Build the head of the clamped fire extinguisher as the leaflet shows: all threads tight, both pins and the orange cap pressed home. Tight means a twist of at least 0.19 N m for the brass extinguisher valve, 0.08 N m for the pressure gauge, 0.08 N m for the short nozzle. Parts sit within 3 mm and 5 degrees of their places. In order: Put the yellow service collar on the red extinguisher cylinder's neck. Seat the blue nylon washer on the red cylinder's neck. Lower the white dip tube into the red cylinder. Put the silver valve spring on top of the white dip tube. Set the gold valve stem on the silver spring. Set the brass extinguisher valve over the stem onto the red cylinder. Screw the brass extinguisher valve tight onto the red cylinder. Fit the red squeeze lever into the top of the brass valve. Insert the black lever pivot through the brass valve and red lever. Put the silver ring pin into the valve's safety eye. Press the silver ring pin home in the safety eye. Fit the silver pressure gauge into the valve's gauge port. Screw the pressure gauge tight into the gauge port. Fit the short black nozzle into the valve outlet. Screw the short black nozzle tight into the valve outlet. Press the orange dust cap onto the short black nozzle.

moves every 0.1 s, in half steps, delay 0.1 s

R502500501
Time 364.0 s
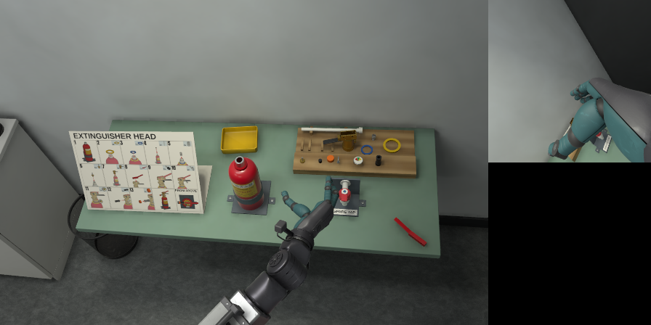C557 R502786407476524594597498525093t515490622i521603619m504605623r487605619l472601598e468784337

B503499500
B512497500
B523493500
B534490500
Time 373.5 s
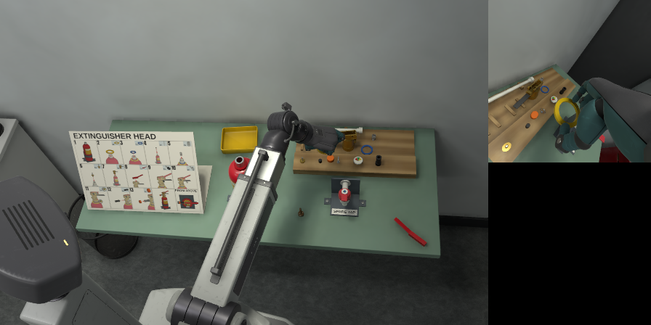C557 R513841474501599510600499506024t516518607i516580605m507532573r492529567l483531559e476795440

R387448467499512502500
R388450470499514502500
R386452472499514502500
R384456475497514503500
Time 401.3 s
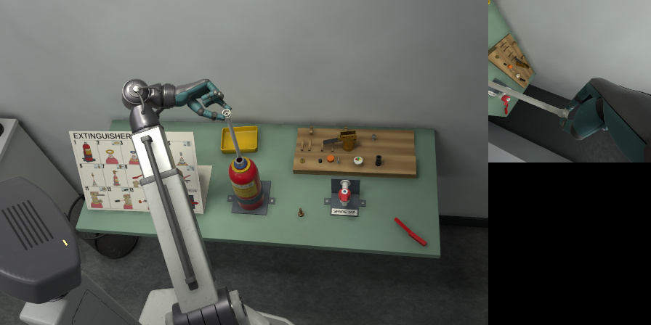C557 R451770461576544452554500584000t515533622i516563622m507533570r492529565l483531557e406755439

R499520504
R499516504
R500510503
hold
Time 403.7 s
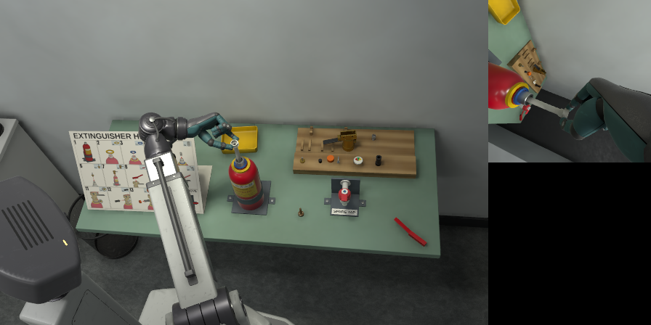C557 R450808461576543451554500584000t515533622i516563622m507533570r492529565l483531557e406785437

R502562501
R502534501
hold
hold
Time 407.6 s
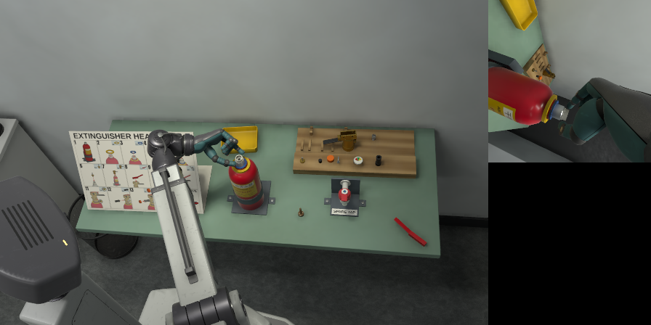C557 R450825461577542452554500584014t515525622i515570623m506536586r491531578l482532570e406801437

R502462501
hold
hold
hold
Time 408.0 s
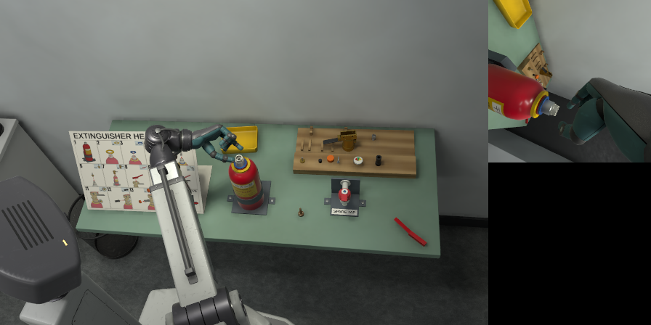C557 R450819461576543452554500584014t515525622i515570623m506536586r491531578l482532570e406796437

hold
R504498501
R504492501e501492498
R502482501e500482500
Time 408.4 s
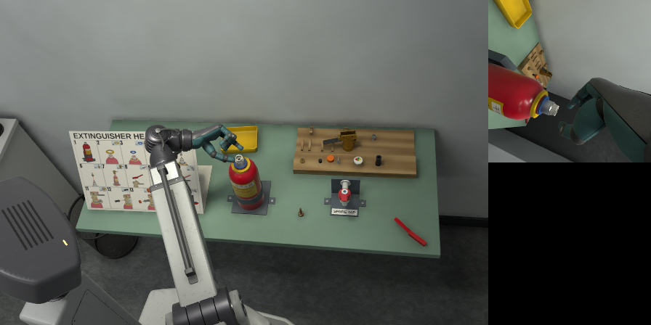C557 R450818461577542452554500584014t515525622i515570623m506536586r491531578l482532570e406796437

R502472501e498470499
R502462501e500460500
R502452501e500452500
R502446501e500448500
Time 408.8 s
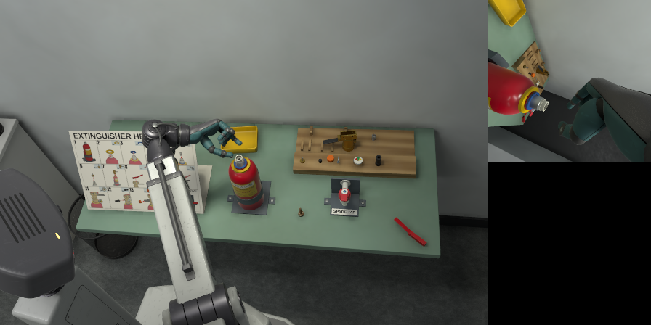C557 R450811461577542452554500584014t515525622i515570623m506536586r491531578l482532570e406790437

R504452501e501452498
R504458501e501458498
R502462501e500462500
R502466501e498464499
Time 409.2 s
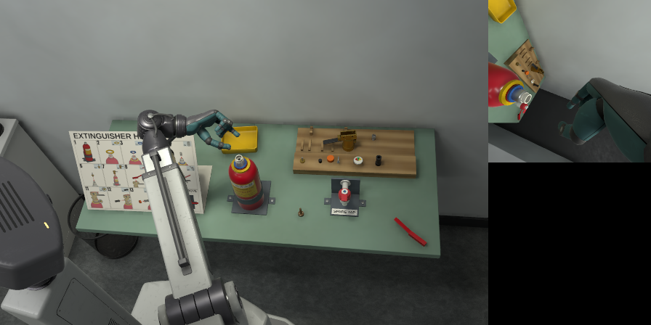C557 R450801461576543452554500584014t515525622i515570623m506536586r491531578l482532570e406780437

R503460503e501458498
R504460501e501458498
R503460500e501458498
R502458501e498456499
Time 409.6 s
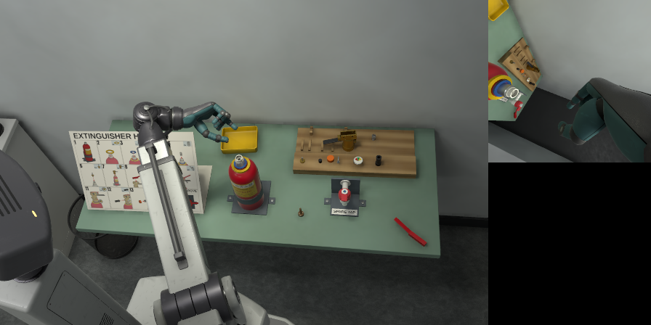C557 R450792461576542452554500584014t515525622i515570623m506536586r491531578l482532570e406771437

R502456501e500454500
R503454503e500454500
R504458501e501458498
R504464501e501464498
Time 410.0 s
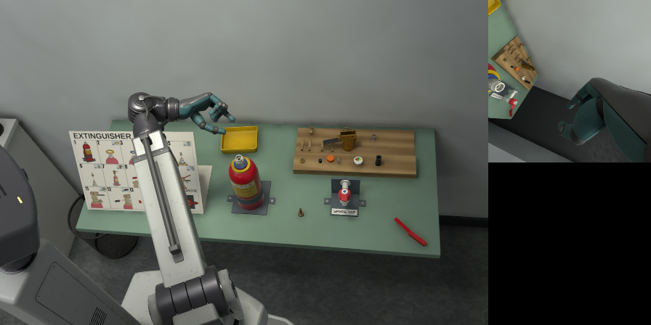C557 R450782461577543452554500584014t515525622i515570623m506536586r491531578l482532570e406761437

R502474501e501472498
R502486501e498482499
hold
R504500501
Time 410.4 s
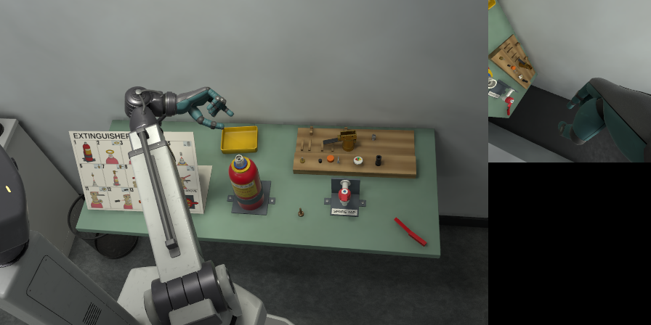C557 R450777461577542452554500584014t515525622i515570623m506536586r491531578l482532570e406755437

hold
hold
hold
Ri499501500
Rt500492502i499510500
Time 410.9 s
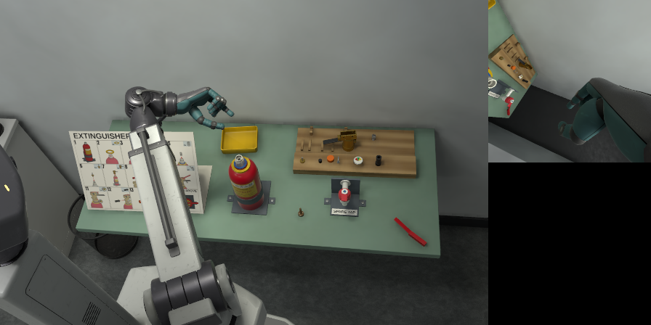C557 R450777460577542452554500584014t515525622i515570623m506536586r491531578l482532570e406755437

Rt500480503i500522499
Rt500471501i500528497
Rt501477499i501523496
Rt501484498
